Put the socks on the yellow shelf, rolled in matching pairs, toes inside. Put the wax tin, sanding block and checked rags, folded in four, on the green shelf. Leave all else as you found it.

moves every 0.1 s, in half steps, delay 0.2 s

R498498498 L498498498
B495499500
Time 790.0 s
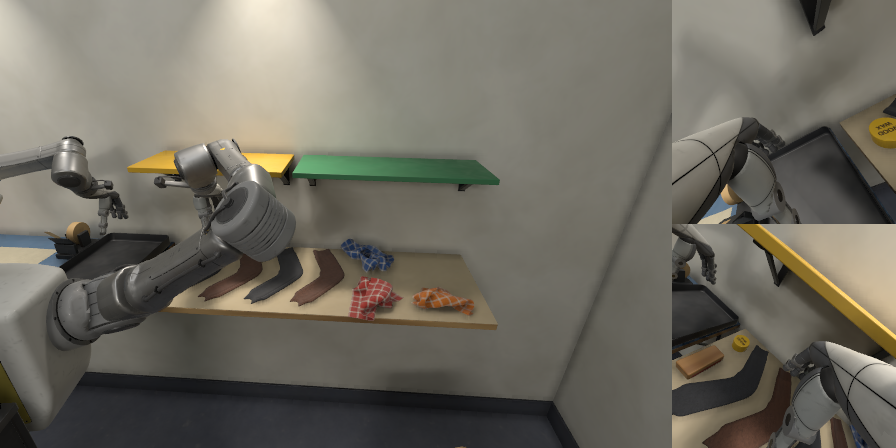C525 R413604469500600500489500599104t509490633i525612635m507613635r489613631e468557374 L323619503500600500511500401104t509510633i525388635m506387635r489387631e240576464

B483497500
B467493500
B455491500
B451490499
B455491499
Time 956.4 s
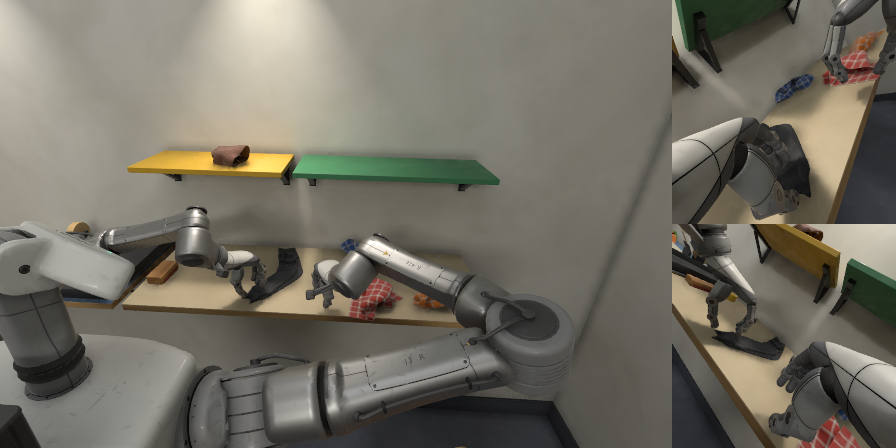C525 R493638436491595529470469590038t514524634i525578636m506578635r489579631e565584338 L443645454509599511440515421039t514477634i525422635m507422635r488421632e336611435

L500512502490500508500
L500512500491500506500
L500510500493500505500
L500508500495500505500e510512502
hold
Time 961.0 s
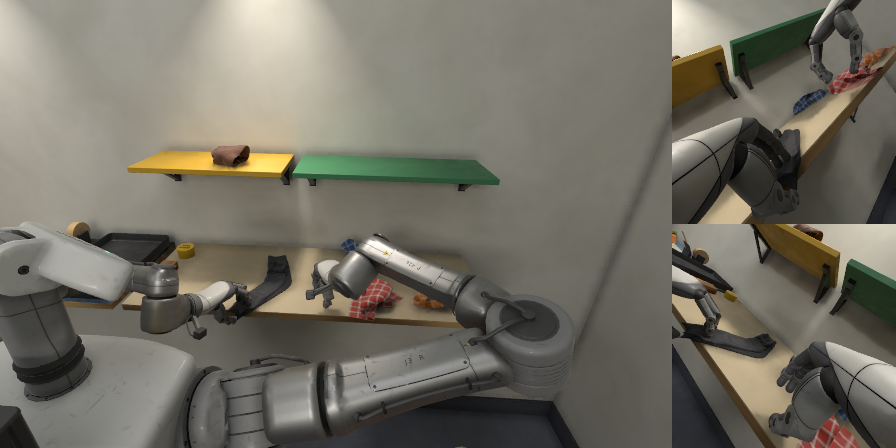C525 R493638436491595529470469590038t514524634i525578636m506578635r489579631e565584338 L436654439528585544455552428037t514476634i525423635m507423636r488422632e328623432

L499502504505510495500t500497500i500504500m500504499e472554480
L499500504505508495500m500503500r500502500e473586472
L497500504505506497500t500497500e483566476
Lt500494499i499504499m500501500r500504500
Lt500501500i500501500r500500499
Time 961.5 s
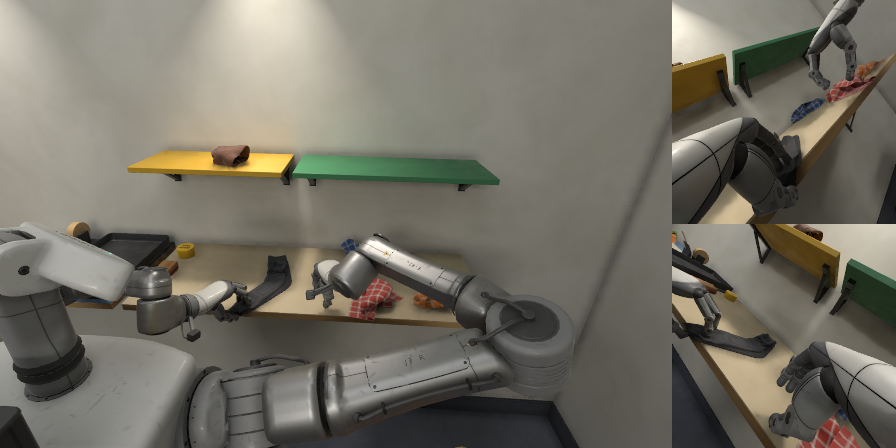C525 R493638436491595529470469590038t514524634i525578636m506578635r489579631e565584338 L437654441535582545451557434027t515472634i525428635m507429635r488428632e322634428

L498500500t500499500r500501500
Lt500493498i500504499m500503499r500503500
Lt500500501i500500501m500500501r500499500
L500498500495498503500t500499501i500502501m500503501r500501500
L500496500490498508500t500497499i499503499m500501500r500502500
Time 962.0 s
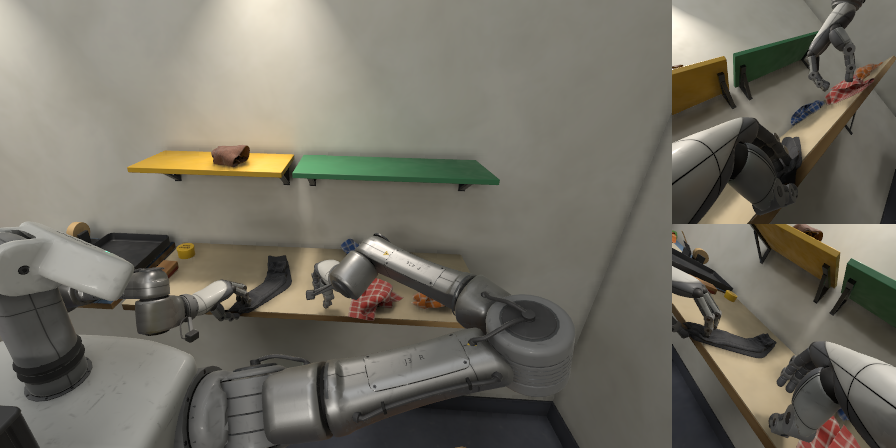C525 R493638436491595529470469590038t514524634i525578636m506578635r489579631e565584338 L436654441535582546451558435021t516466633i525430635m507429635r488431632e322635427

L502496502486498509500t500500501i500502499m500501500r500501500
L502496502485498511500m500502500
L502494502483498513500t500502501
L502494500483500513500
L500496500483500511500i500501501m500502500
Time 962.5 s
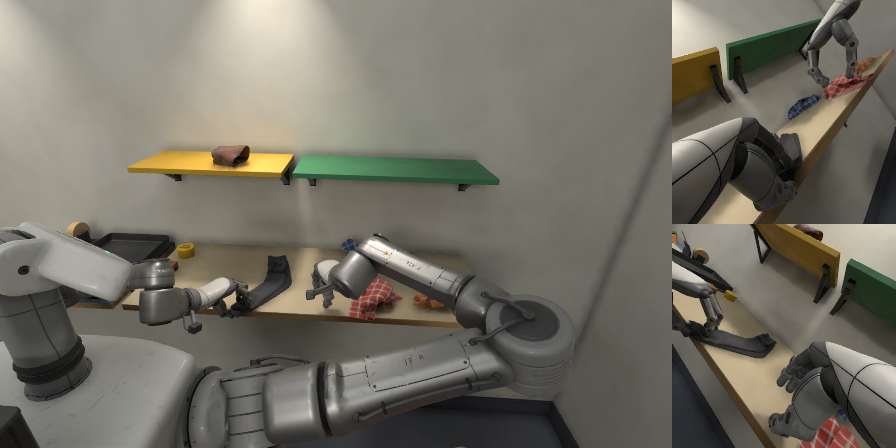C525 R493638436491595529470469590038t514524634i525578636m506578635r489579631e565584338 L437653441528588538448548429021t515468635i525431635m507430635r488431631e326629430

L500494502483500511500
L500494502483500513500m500503500
L500496500483500513500
L500496500483500513500
L500496502483500513500
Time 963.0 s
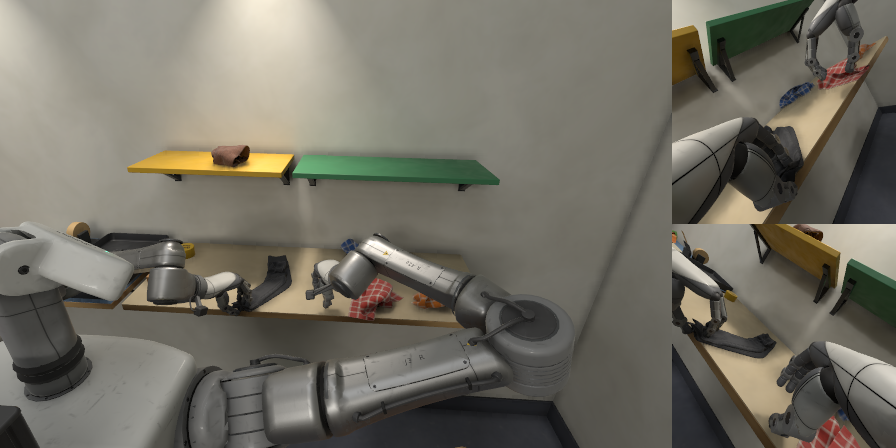C525 R493638436491595529470469590038t514524634i525578636m506578635r489579631e565584338 L437652441519595526444532424020t516467634i525431636m507431636r488431631e329623432

L500496500486500509500i500501499m499502499
hold
hold
Lm500500499
Li499499500m500499500
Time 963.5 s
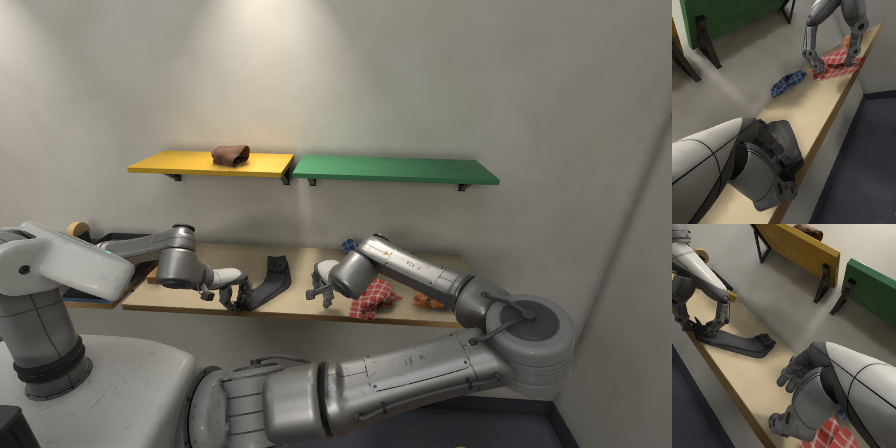C525 R493638436491595529470469590038t514524634i525578636m506578635r489579631e565584338 L437651441511598514442518421019t516467634i525432635m506433635r488431631e332619434

hold
Lr500501500
L500498502492500507500t501496500i500504500m501503501r500504500
L503496507481500514500t501495500r500505500
L507494508476500517500i501504500m500504500r500505500
L505494507478500518500t501496500i500504500m500505500r500505500e535490507
L503496505483500513500t501496500i500504500m500505500r500505500
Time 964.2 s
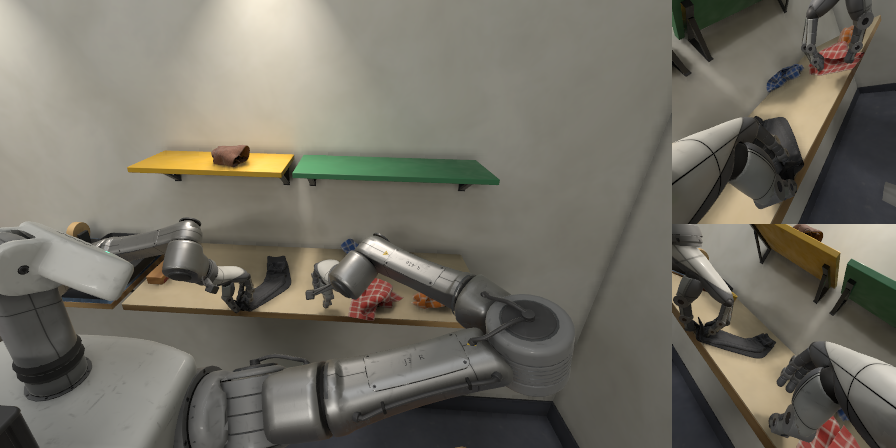C525 R493638436491595529470469590038t514524634i525578636m506578635r489579631e565584338 L437651442503600503441504419012t516463634i525435635m507435635r488436631e336616435

L501496504488500508500t501496500i500504500r500505500
L502496502493500505500t501496500i500505500m500505500r500505500
L502498502495500503500t501496500i500505500m500505500r500505500
L502498502t501495500i500505500m500505500r500505500
L501498504500500502500t501494500i500506500m500506500r500505500
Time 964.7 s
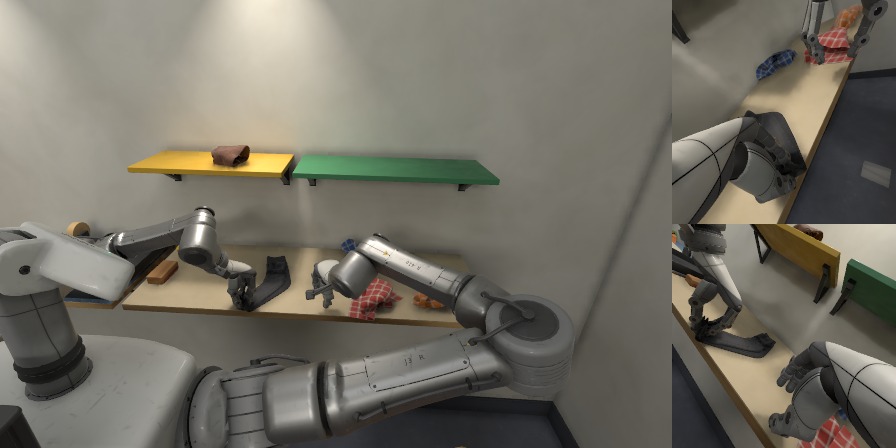C525 R493638436491595529470469590038t514524634i525578636m506578635r489579631e565584337 L438650443495600492441491420002t517460635i525440636m507442636r488443631e341615436

Li500507499m500506499r500504500
Li499506499m500502499
Lt502481494i498510496m499506497
Lt504468487i496516493m499510495
Lt506456479i494522490m499514493
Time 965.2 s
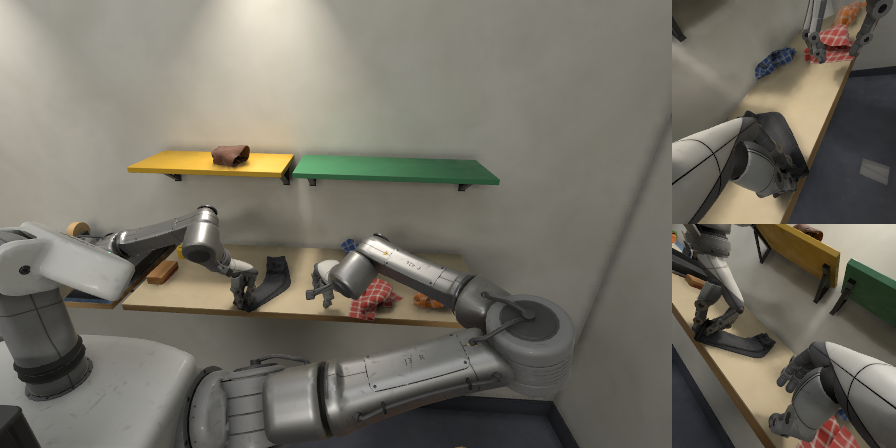C525 R493638436491595529470469590038t514524634i525578636m506578635r489579631e565584337 L439650444494599492441490420000t516461636i526444636m507444636r488449632e341614436

Lt506455478i493522490
Lt506455478m497514493
Lt506455478
Lt506455478i493522489
Lt506455478
Lt506455478
Lt506456478
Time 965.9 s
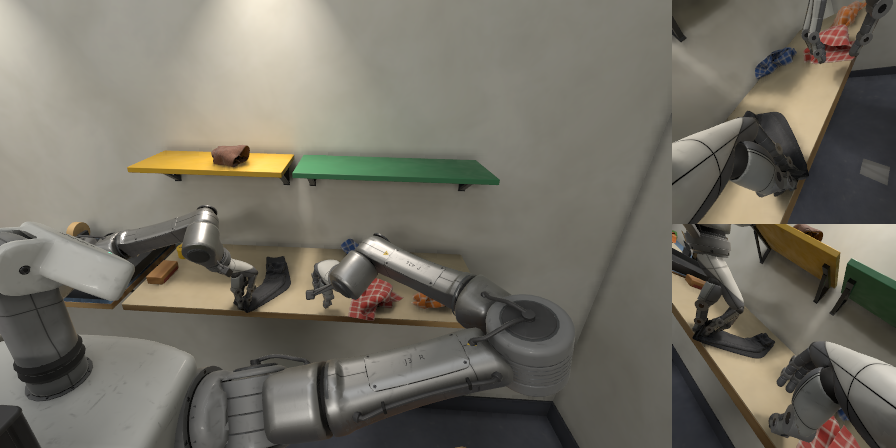C525 R493638436491595529470469590038t514524634i525578636m506578635r489579631e565584337 L439650444494600492441490420000t517459636i526445636m510445637r488449632e341614436

L498498498498500500500t506456478
L498492498498500502500t506456478
L498488500495500503500t506456478
L500482500493500505500t506456478
L500480500493500505500t506456478
L502482500491500506500t506456478
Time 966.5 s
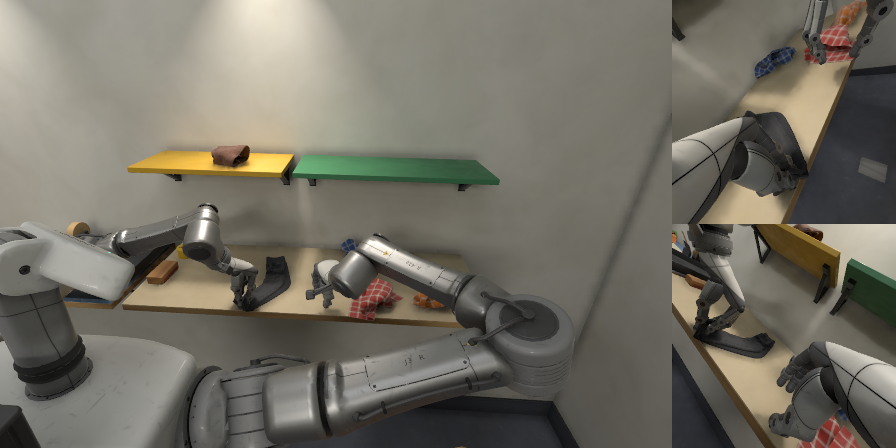C525 R493638436491595529470469590038t514524634i525578636m506578635r489579631e565584337 L438648444492599489441487420000t517459636i526445636m509445637r488449632e343613436

L503486505490500508500t506456478
L508488510488500510500t506456478
L509488514485500511500t506456478
L511492517483500511500t506456478
L511496517485500511500t506456478
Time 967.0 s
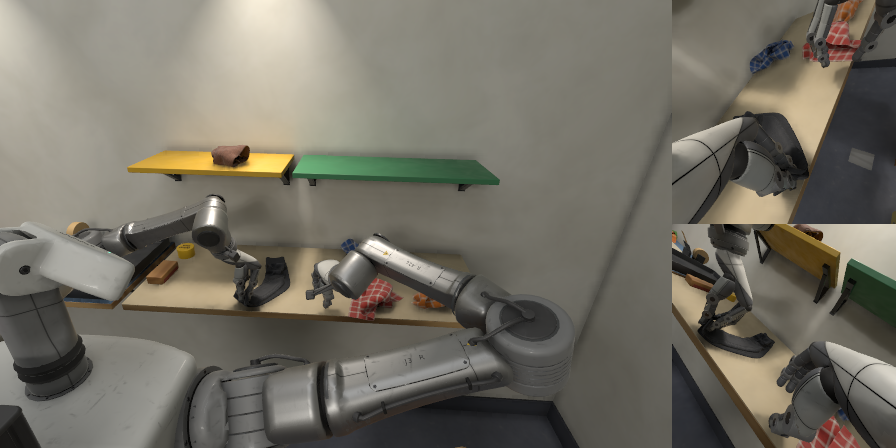C525 R493638436491595529470469590038t514524634i525578636m506578635r489579631e565584337 L440645445485597479443475422000t517459636i526445636m509445637r488449632e349609437

L513500517485500511500t506456478
L513502517485500511500t506456478
L513504517488500510500t506456478
L509506514490500508500t506456478
L506510511493500505500t506456478
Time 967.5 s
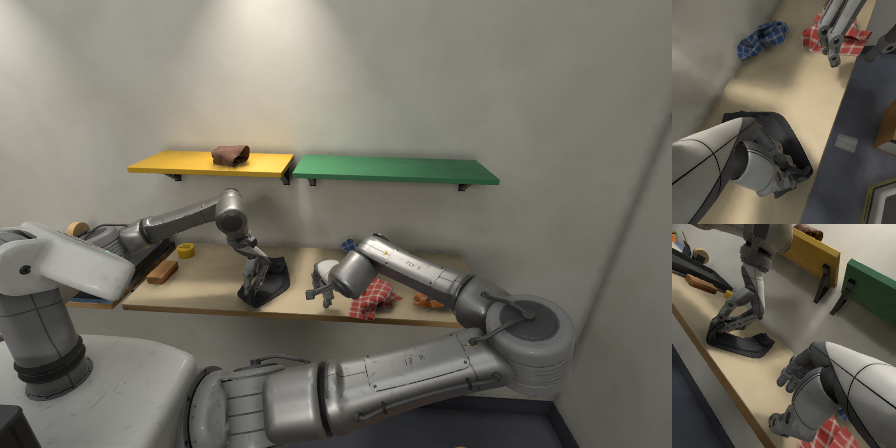C525 R493638436491595529470469590038t514524634i525578636m506578635r489579631e565584338 L443644450475590465446457427000t517459636i526445636m509445637r488449632e359607437

L505512507495500503500t506456478
L503512505497500504500t506456478
L504510503t506456478
L502504502498500500500t506456478
L498500500t506456478
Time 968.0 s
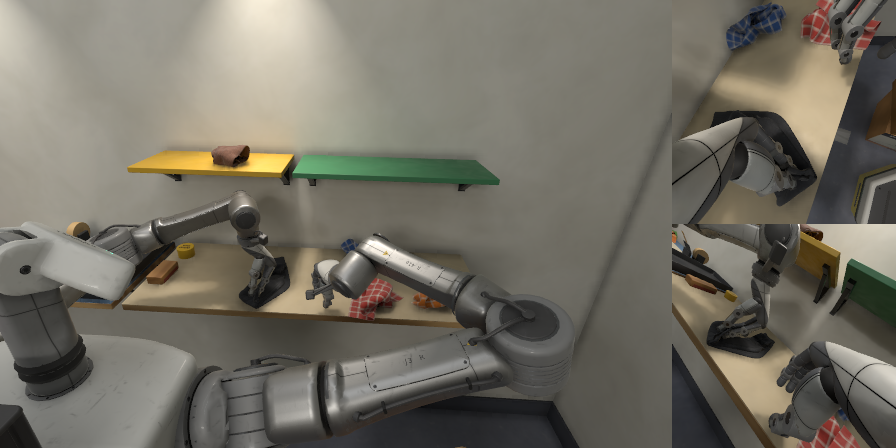C525 R493638436491595529470469590038t514524634i525578636m506578635r489579631e565584337 L445647452471587460449451430000t517459636i526445636m509445637r488449632e363608437

L496498497500500500500t506456478
Lt506456478
L498498498502500498500t506457479i493522490m496514493r500499500
L500498500512500492500t503471488i496511495m497505496r500493501
L500500500519500486500t500498497i499493500m498490499r500483501
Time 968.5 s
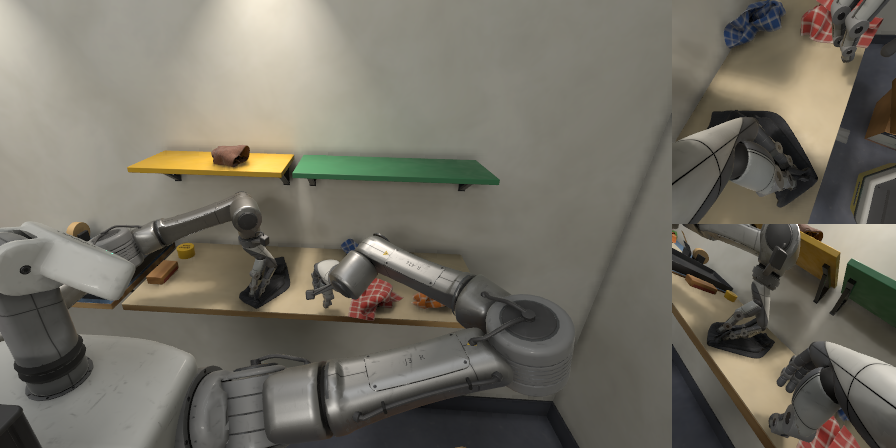C525 R493638436491595529470469590038t514524634i525578636m506578635r489579631e565584337 L445648452471587460448450430000t517459636i526445636m509445637r488449632e363608437

L500500500522500484500t498515499i499482500m499484499r500479500
L500500502522498484500t497519499i500481500m499479500r500486499
L500500502520498484500t497519499i499483498m499486499r500491499
L500500502520500484500t499507499i499493499m499494499r500495500
L502500502519500486500t500500499
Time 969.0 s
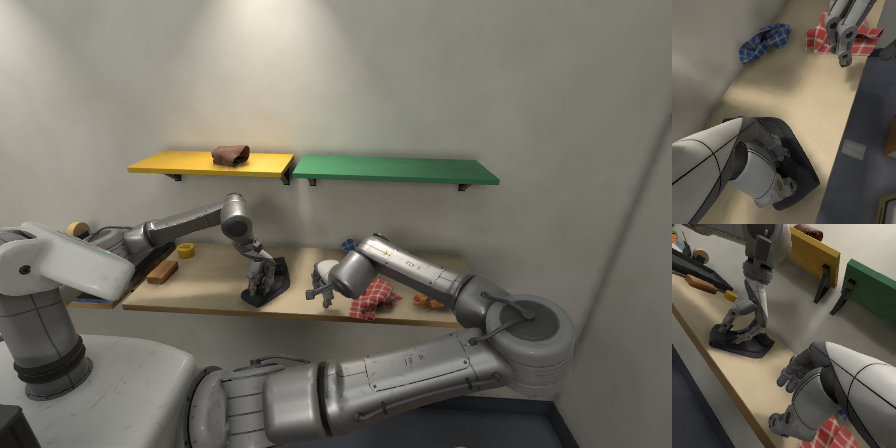C525 R493638436491595529470469590038t514524634i525578636m506578635r489579631e565584337 L446648454482595476444470423029t515472635i525427636m507427636r488428631e355610437

L502500502517500487500t500498500i500501500e484518499
L501500504517500487500
L501500504517500489500
L503500505515500489500
L503500505515500489500
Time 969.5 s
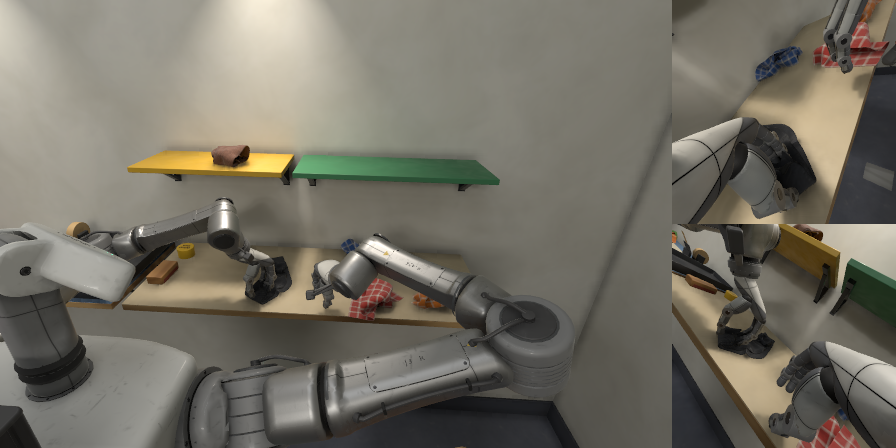C525 R493638436491595529470469590038t514524634i525578636m506578635r489579631e565584337 L447649456493599491441488420035t514475634i525424635m506424635r488424632e350612437

L503500505515500489500
L503498505512500490500
hold
hold
Lt500501500i500499500m500499500r500499500
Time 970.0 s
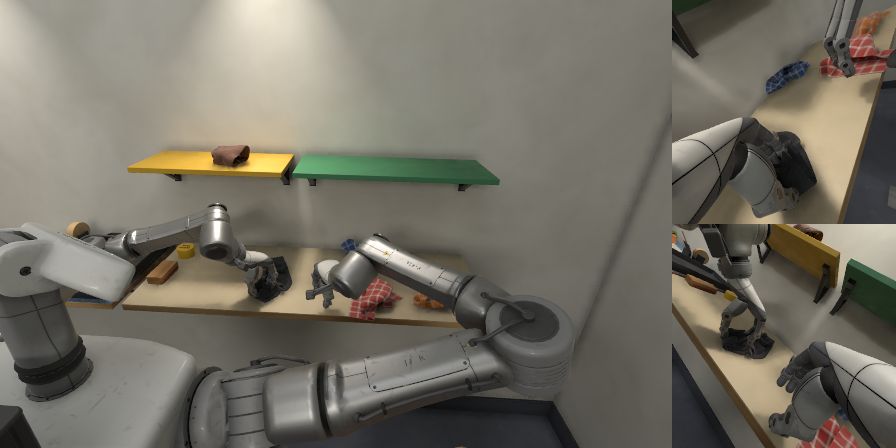C525 R493638436491595529470469590038t514524634i525578636m506578635r489579631e565584337 L449649458503600504441505419034t514475634i525424635m506424635r488424632e346614437

L498492498
L496484497502500498500
L495476495
L495476493502500498500
L495480493
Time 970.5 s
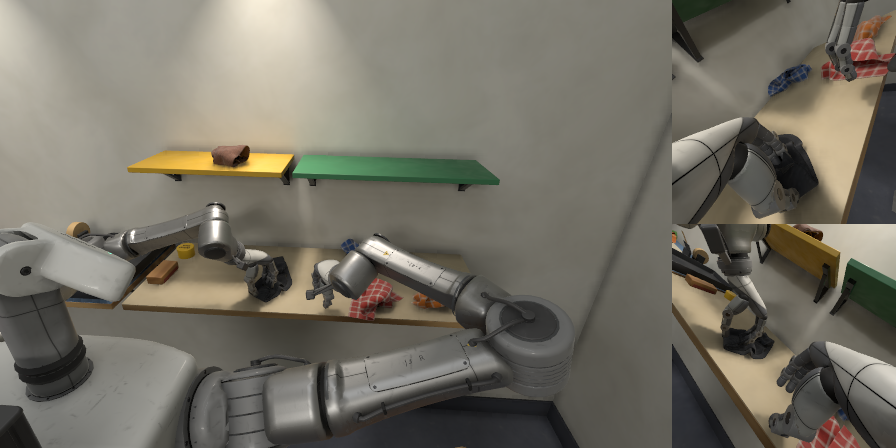C525 R493638436491595529470469590038t514524634i525578636m506578635r489579631e565584337 L449647458504600505441506419036t514475634i525423635m506423635r488423632e346614437

L491488492
L488492487
L486494481
L482496478498500502500
L483496476
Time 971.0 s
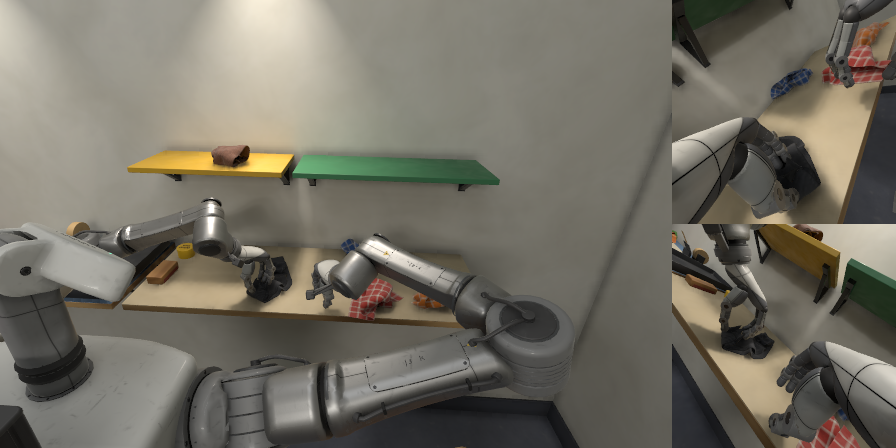C525 R493638436491595529470469590038t514524634i525578636m506578635r489579631e565584337 L447644455504600506441507419036t514475634i525423635m506423635r488423632e344611437

L486496481
L489498485
L492498490
hold
L498498498
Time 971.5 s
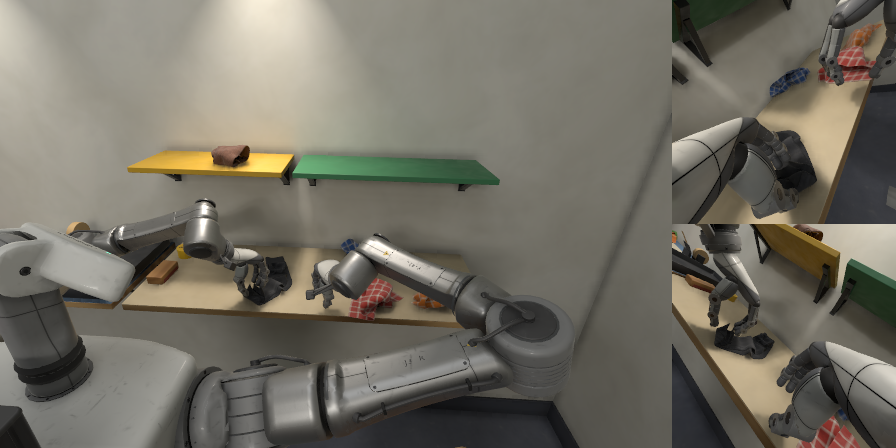C525 R493638436491595529470469590038t514524634i525578636m506578635r489579631e565584337 L444644451504600505441506419036t514475634i525423635m506423635r488423632e341611436

hold
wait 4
Lt500503500i500498500m500497500r500497500
L498498498498500502500t499506500i500494500m500494500r500493500
L498500498t498509500i500491500m500491500r500490500
Lt498511500i500489500m500490500r500489500
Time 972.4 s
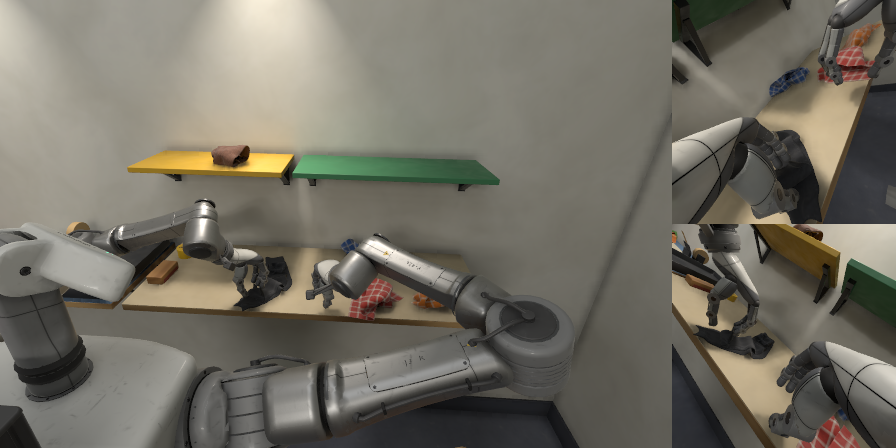C525 R493638436491595529470469590038t514524634i525578636m506578635r489579631e565584337 L444644451503600504441505419041t514478634i525421635m506420635r488420632e342610436

L496502497498500500500t498511500i500489500m500489500r500489500
L496502497498500502500
hold
L496500497498500502500
L496504497498500502500
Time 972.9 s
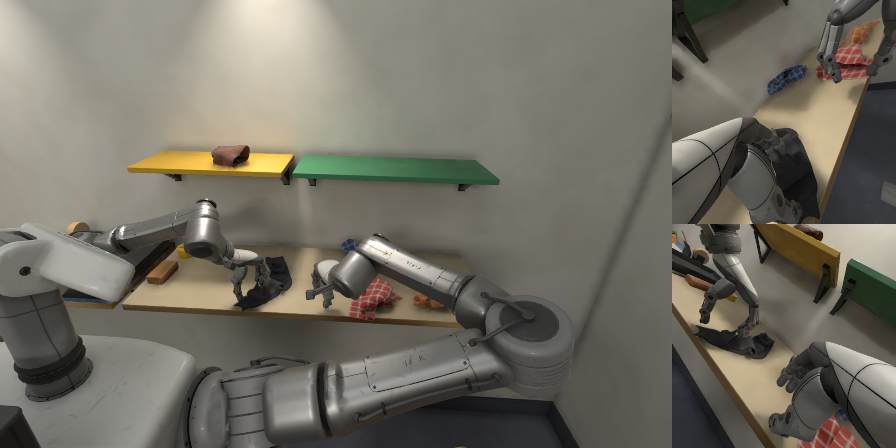C525 R493638436491595529470469590038t514524634i525578636m506578635r489579631e565584337 L444644450502600502441503419068t512491634i525407635m506407635r488406632e342610436

L497508495498500502500
L495512493497500504500
L495514493497500504500
L495516495496500501500
L495516495496500501500
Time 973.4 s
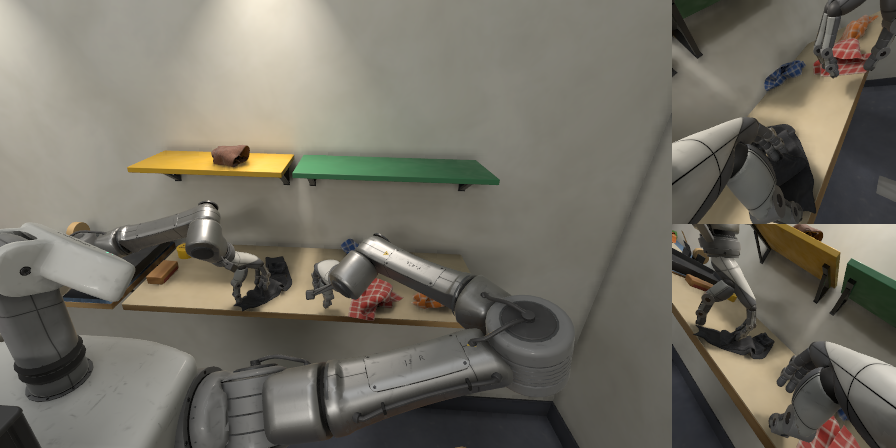C525 R493638436491595529470469590038t514524634i525578636m506578635r489579631e565584337 L443647449499600500441499419068t512491634i525407635m506407635r488406632e342611436

L495512495
L497508495500500502500
L497504495
hold
Li500500501
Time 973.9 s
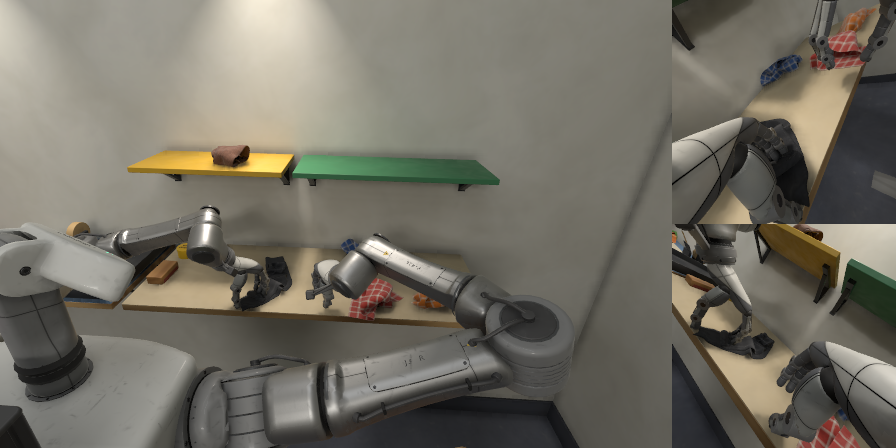C525 R493638436491595529470469590038t514524634i525578636m506578635r489579631e565584337 L442650449498600498441497419069t512491634i525406635m506406635r488406632e342613436

hold
Lm500500501
hold
L496502497
L495502495500500498500e494516499
L492502490502500498500
L488504487503500496500
L489504485505500497500i501501499m500501500
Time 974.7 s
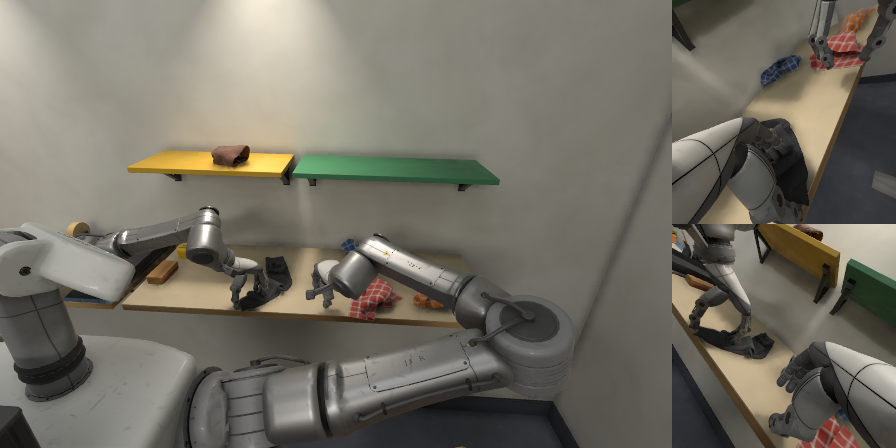C525 R493638436491595529470469590038t514524634i525578636m506578635r489579631e565584338 L442650448499600498441498419070t512492634i525406636m506406636r488406632e341614436

L490504488505500497500
L494504491507500495500
L495506493509500494500i500501500m500502500
L495506495512500492500
L495508495513500488500
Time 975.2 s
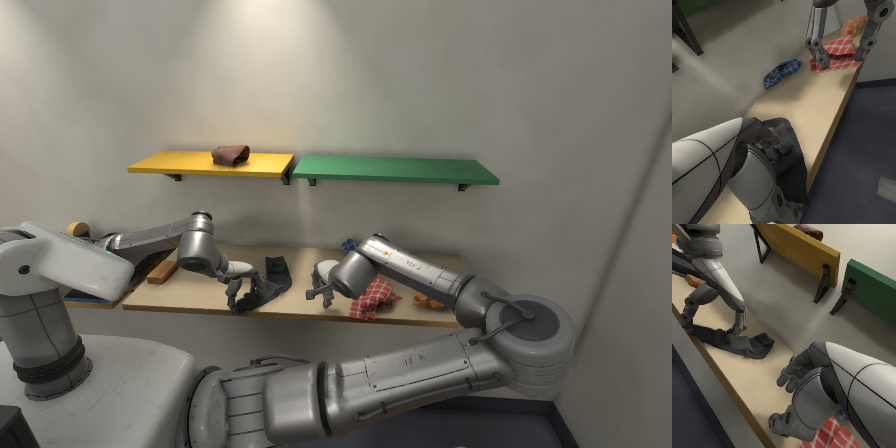C525 R493638436491595529470469590038t514524634i525578636m506578635r489579631e565584338 L440651446503600505441506419069t512492634i525406635m506406635r488406632e338616435

L495508495515500489500
L497508495515500489500
L497508495515500489500i499500501
L497508495512500490500
L497506495508500493500
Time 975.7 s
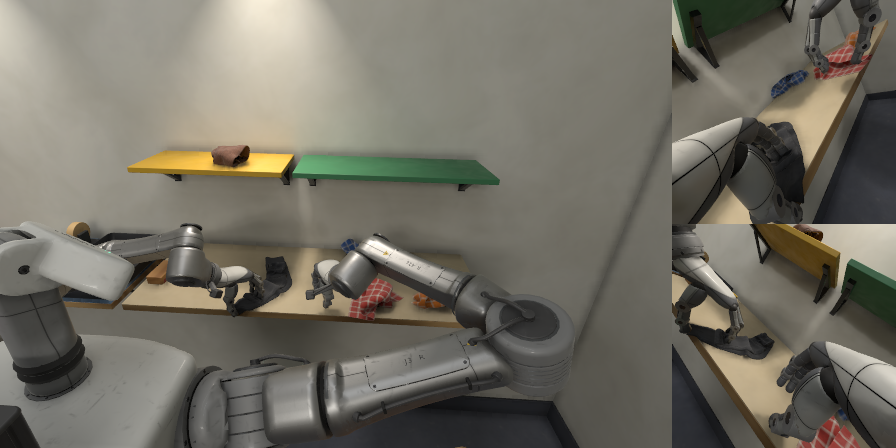C525 R493638436491595529470469590038t514524634i525578636m506578635r489579631e565584338 L440653446513598518443522421069t512492634i525407635m506407635r488406632e333620434

hold
Li500501500
hold
hold
L496502497502500500500t500499500i500500499m500502500r500501500
L497502495502500498500t501495500i500503500m500505500r500504500
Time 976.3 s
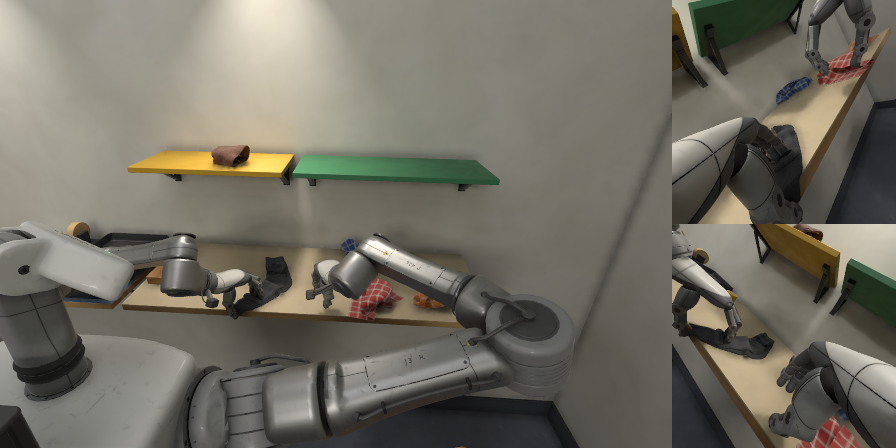C525 R493638436491595529470469590038t514524634i525578636m506578635r489579631e565584338 L440654445517596522444528422069t512492634i525406636m506406635r488406632e332622433

L497500495502500498500i500507500r500507500
L495500495503500496500t501495500i500506500m500505500r500504500
L495502495505500497500t501496500i500505500m500505500r500505500
Lt501496500i500505500m500505500r500504500
L497500495502500498500t501496500i500505500m500505500
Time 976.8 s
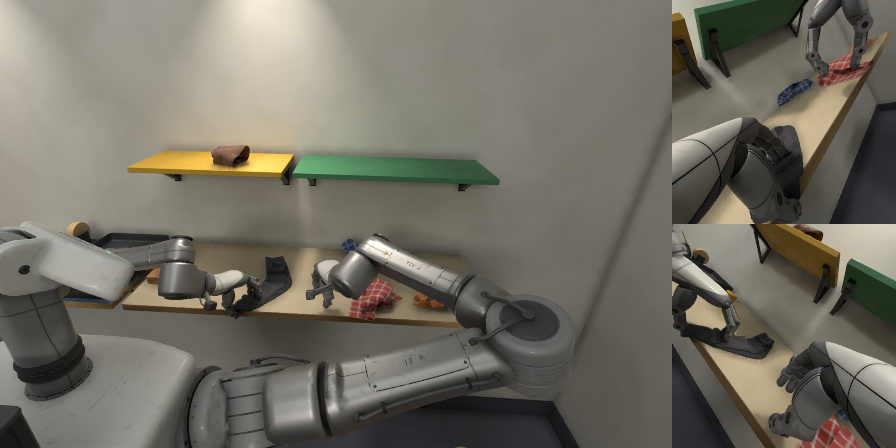C525 R493638436491595529470469590038t514524634i525578636m506578635r489579631e565584338 L440654445519595526444532423059t513486634i525411635m506411635r488412632e330623433

L497500495503500496500t500501500i500501500m500501500r500503500
L497500495502500498500t500492499i500505499m500503499r500504500
Lt501481497i499511499m500506499
Lt502471494i499516498m500509498
Lt502476495i499514498m500508499r500503499
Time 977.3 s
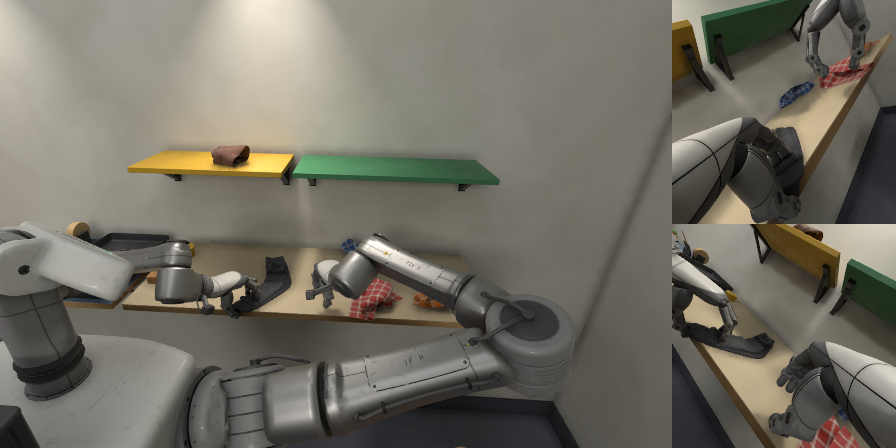C525 R493638436491595529470469590038t514524634i525578636m506578635r489579631e565584338 L439654444521594528445535424048t514480633i525416635m506415635r488417632e330623433

Lt499506501i501496501m500498501r500498499
Lt498510501i501492501m500495502
Lt498512501i501490501m500493502
Lt499508501i500494501
Lt500502500m500497501
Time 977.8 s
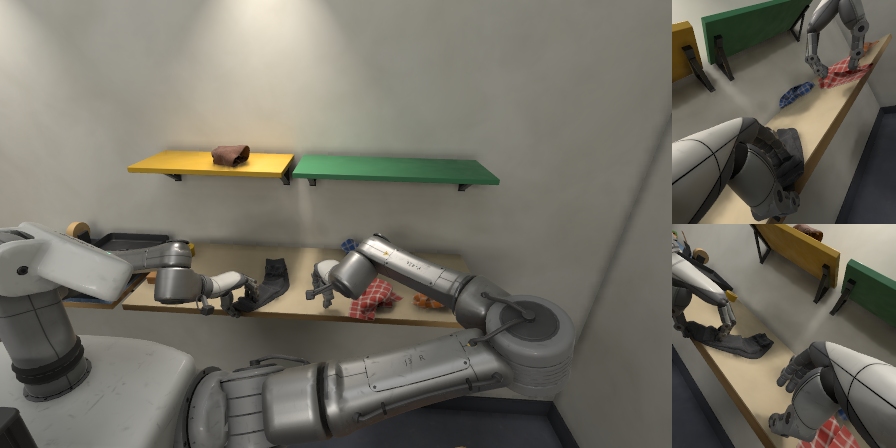C525 R493638436491595529470469590038t514524634i525578636m506578635r489579631e565584338 L439654444521594528445535424050t513483634i525416635m506417635r488416631e330623433

Lt500498500m500498501
Lt501496500
Li500501500m500499501
Li500502499
Lm500500501
Li500502499
Li500502500
L500500500498500502500i500502500m500501500
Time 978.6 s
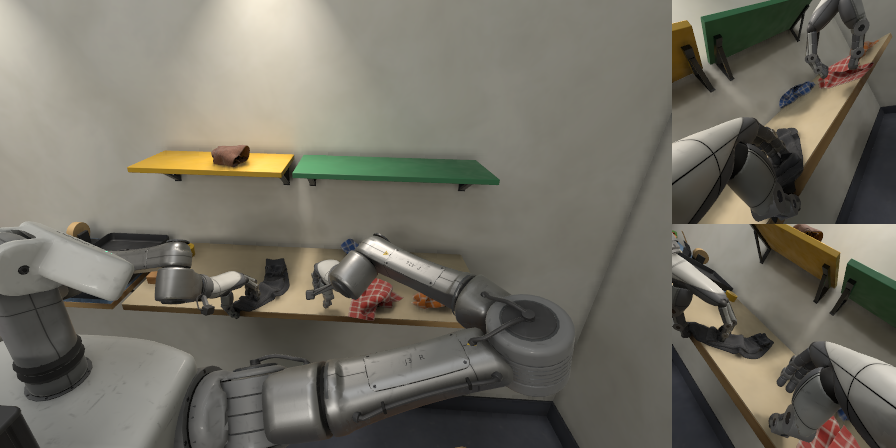C525 R493638436491595529470469590038t514524634i525578636m506578635r489579631e565584338 L439654444520594528445535424052t513483634i525415635m506415636r488416631e330623433

L500496500492500507500i500502500
L500494500486500509500i500502500
L502494500483500511500i500502500
L500492502483500513500m500501500
L500492502481502514500
L502492502481502512500
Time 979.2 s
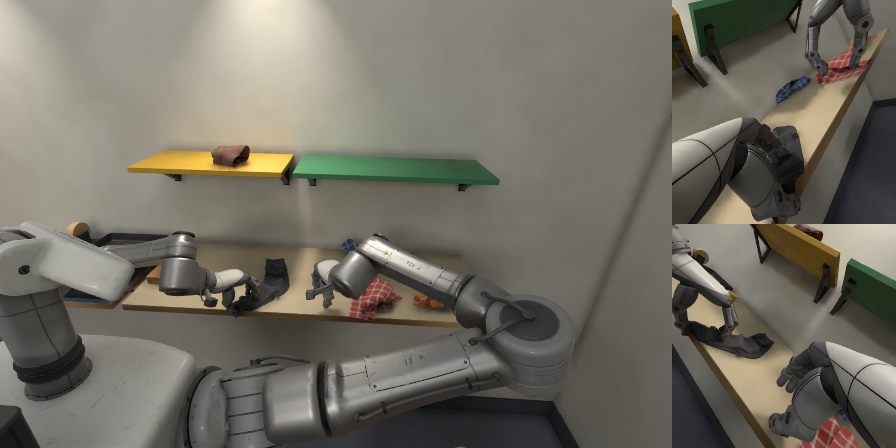C525 R493638436491595529470469590038t514524634i525578636m506578635r489579631e565584338 L439653444514597519443524421050t513482634i525416635m506415636r488416631e333619434

L502492502483500513500m500501500
L502494502483500511500m500501500
L500496500490500508500
hold
hold
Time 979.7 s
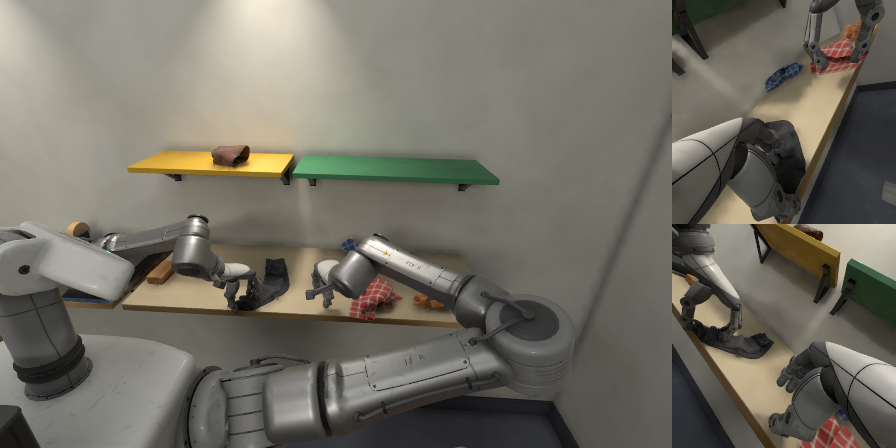C525 R493638436491595529470469590038t514524634i525578636m506578635r489579631e565584338 L440651445503600503441505419049t513482634i525417635m506416635r488416631e338614435

hold
L500498500t501496500i500504500m500504500r500503500
L502498502498500500500t501495500i500505500m500505500r500504500
L503498505t501495500i500505500m500505500r500504500
L501498504498500502500t501495500i500505500m500505500r500504500
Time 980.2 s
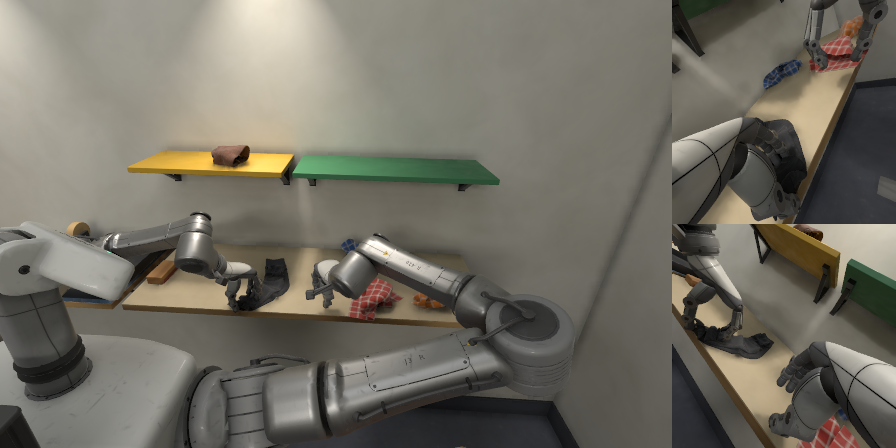C525 R493638436491595529470469590038t514524634i525578636m506578635r489579631e565584338 L440651445502600503441503419044t514480634i525420635m506419635r488418631e338614436

L501498504t501495500i500505500m500505500r500504500
L503498505498500502500i500505500m500505500r500504500
L504498503t501495500i500505500m500505500r500504500
L502498502498500502500t501495500i500505500m500505500r500504500
L502498502498500502500t501495500i500505500m500505500r500504500
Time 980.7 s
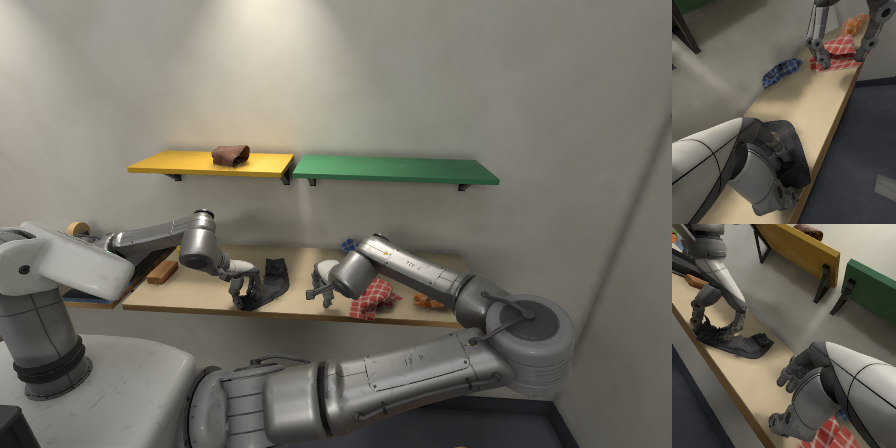C525 R493638436491595529470469590038t514524634i525578636m506578635r489579631e565584337 L441650447501600501441501419030t515473634i525427635m506427635r488424631e339613436

L503498505498500502500t501495500i500505500m500505500r500504500
L503498505498500502500t501495500i500505500m500505500r500504500
L503498505497500504500t501495500i500505500m500505500r500504500
L501498504497500504500t501495500i500505500m500505500r500504500
L502498502495500503500t501495500i500505500m500505500r500504500
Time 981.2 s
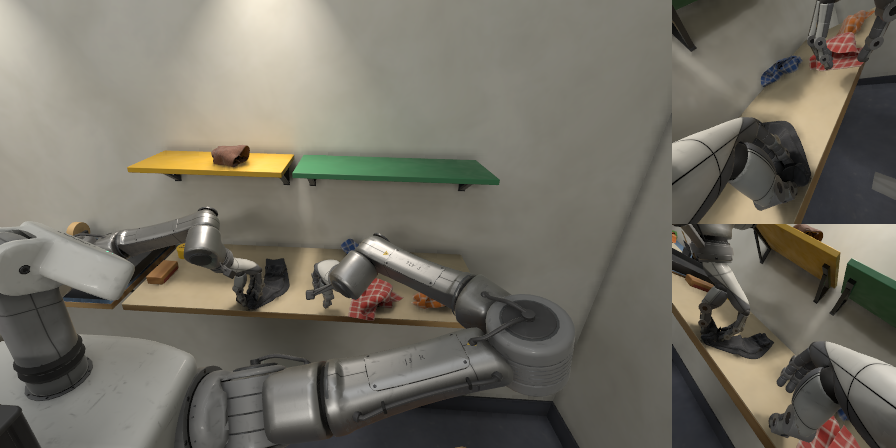C525 R493638436491595529470469590038t514524634i525578636m506578635r489579631e565584338 L442650448499600498441498419015t516466635i525435635m506434635r488430631e342613436

L503498505495500503500t501495500i500505500m500505500r500504500
L503498505t501495500i500506500m500505500r500504500
L502498502498500502500t501494500i500506500m500505500r500504500
Lt501493499i500507499m500506499r500504500
Lt501496499i499508498m500506499r500504500
